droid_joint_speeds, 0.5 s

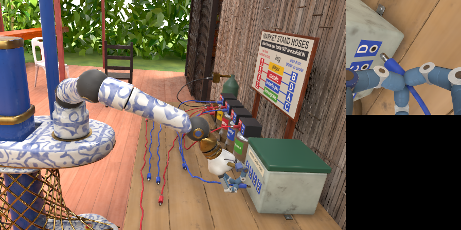R joints 65 66 59 77 123 -30 -1, 685 -307 97, 62 0 -79, -79 0 -62, 3, tips 0 -7 128, 10 4 133, -10 4 133. Torso joints 499. Base. Camera 404 -1018 606, 7 93 -36, 100 -4 7

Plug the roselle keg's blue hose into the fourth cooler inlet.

[-0.04, 0.04, -0.01, -0.06, -0.01, -0.01, -0.01, 1.00, 0.000, -0.005, 0.005, 0.005, 0.002, 0.007, -0.003, 0.003, 0.005, 0.000, 0.000, 0.000, 0.000]
